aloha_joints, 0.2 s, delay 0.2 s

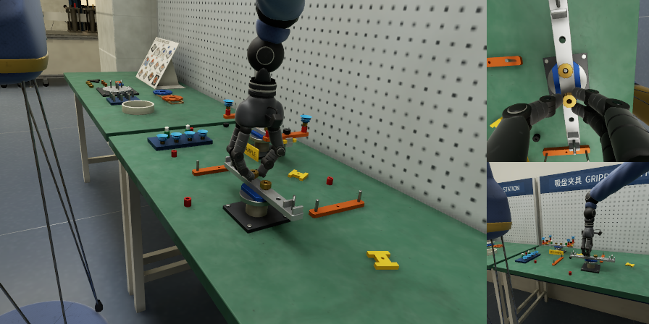R joints 94 63 -116 122 -69 -10 -25, 567 -385 110, 0 1 -100, -99 15 1, 14, tips 0 -19 176, 15 16 178, -15 18 178. Torso joints 838. Base. Camera 152 -1046 446, 46 80 -38, 88 -48 6
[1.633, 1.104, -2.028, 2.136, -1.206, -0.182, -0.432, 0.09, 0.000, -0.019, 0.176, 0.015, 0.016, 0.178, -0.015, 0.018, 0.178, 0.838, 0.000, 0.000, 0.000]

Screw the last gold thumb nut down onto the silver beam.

[1.608, 1.119, -2.001, 2.148, -1.209, -0.206, 0.335, 0.00, 0.000, -0.010, 0.173, 0.015, 0.010, 0.176, -0.015, 0.011, 0.176, 0.838, 0.000, 0.000, -0.001]
